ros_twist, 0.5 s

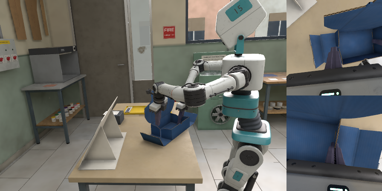R 432 -6 817, 21 -4 -98, -18 -98 0, 3. L 482 269 916, 19 -25 -95, -18 -96 21, 0. Base. Camera -14 1341 1427, 46 -85 -27, -88 -47 -5

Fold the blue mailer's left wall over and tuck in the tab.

right_twist: {linear: {x: 0.000, y: 0.000, z: 0.000}, angular: {x: 0.00, y: 0.00, z: 0.00}}
right_gripper: {position: 0.000}
left_twist: {linear: {x: 0.039, y: 0.198, z: -0.048}, angular: {x: -0.75, y: 0.19, z: -0.02}}
left_gripper: {position: 0.000}
cmd_vel: {linear: {x: 0.000, y: 0.000}, angular: {z: 0.000}}
